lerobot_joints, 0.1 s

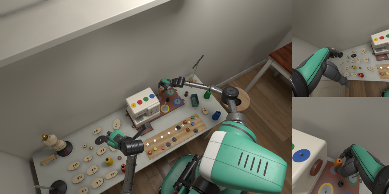R joints 64 63 -68 82 65 -41 54, 625 -351 191, 16 38 -91, 92 -38 1, 16, tips 16 24 124, 16 65 126, 7 45 62, -10 43 56, -22 42 51. L joints 110 43 -50 94 75 -115 43, 463 206 617, 0 0 -100, -100 0 0, 96, tips 15 12 123, 21 -106 124, 4 -106 125, -13 -107 122, -28 -104 102. Torso joints 297. Base. Camera 195 312 1507, 32 -36 -88, -79 -62 -4
{"right_j1.pos": 64.1, "right_j2.pos": 62.9, "right_j3.pos": -68.2, "right_j4.pos": 82.3, "right_j5.pos": 65.4, "right_j6.pos": -40.5, "right_j7.pos": 54.3, "right_grip.pos": 16, "right_thumb_x.pos": 15.7, "right_thumb_y.pos": 24.2, "right_thumb_z.pos": 124.2, "right_index_x.pos": 16.0, "right_index_y.pos": 65.1, "right_index_z.pos": 125.5, "right_middle_x.pos": 6.5, "right_middle_y.pos": 44.8, "right_middle_z.pos": 62.3, "right_ring_x.pos": -9.9, "right_ring_y.pos": 43.1, "right_ring_z.pos": 55.8, "right_little_x.pos": -21.8, "right_little_y.pos": 41.8, "right_little_z.pos": 50.8, "left_j1.pos": 110.4, "left_j2.pos": 42.6, "left_j3.pos": -50.3, "left_j4.pos": 93.8, "left_j5.pos": 75.0, "left_j6.pos": -115.4, "left_j7.pos": 42.5, "left_grip.pos": 100, "left_thumb_x.pos": 15.0, "left_thumb_y.pos": 12.0, "left_thumb_z.pos": 123.1, "left_index_x.pos": 21.1, "left_index_y.pos": -105.7, "left_index_z.pos": 124.2, "left_middle_x.pos": 4.0, "left_middle_y.pos": -106.2, "left_middle_z.pos": 125.3, "left_ring_x.pos": -12.5, "left_ring_y.pos": -106.9, "left_ring_z.pos": 121.5, "left_little_x.pos": -28.1, "left_little_y.pos": -104.4, "left_little_z.pos": 102.2, "t1.pos": 297.3, "forward.pos": 0.0, "left.pos": 0.0, "turn_left.pos": 0.0}

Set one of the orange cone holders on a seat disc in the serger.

{"right_j1.pos": 63.4, "right_j2.pos": 58.8, "right_j3.pos": -68.4, "right_j4.pos": 76.7, "right_j5.pos": 63.6, "right_j6.pos": -38.8, "right_j7.pos": 54.6, "right_grip.pos": 0, "right_thumb_x.pos": 18.0, "right_thumb_y.pos": 43.2, "right_thumb_z.pos": 119.1, "right_index_x.pos": 18.3, "right_index_y.pos": 47.1, "right_index_z.pos": 119.7, "right_middle_x.pos": 6.5, "right_middle_y.pos": 44.8, "right_middle_z.pos": 62.3, "right_ring_x.pos": -10.0, "right_ring_y.pos": 42.5, "right_ring_z.pos": 56.0, "right_little_x.pos": -21.4, "right_little_y.pos": 41.8, "right_little_z.pos": 50.8, "left_j1.pos": 110.4, "left_j2.pos": 42.6, "left_j3.pos": -50.2, "left_j4.pos": 93.9, "left_j5.pos": 75.1, "left_j6.pos": -115.5, "left_j7.pos": 42.6, "left_grip.pos": 100, "left_thumb_x.pos": 15.0, "left_thumb_y.pos": 12.0, "left_thumb_z.pos": 123.1, "left_index_x.pos": 21.1, "left_index_y.pos": -105.7, "left_index_z.pos": 124.2, "left_middle_x.pos": 4.0, "left_middle_y.pos": -106.2, "left_middle_z.pos": 125.3, "left_ring_x.pos": -12.5, "left_ring_y.pos": -106.9, "left_ring_z.pos": 121.5, "left_little_x.pos": -28.1, "left_little_y.pos": -104.4, "left_little_z.pos": 102.2, "t1.pos": 297.3, "forward.pos": -0.1, "left.pos": -0.2, "turn_left.pos": 0.0}
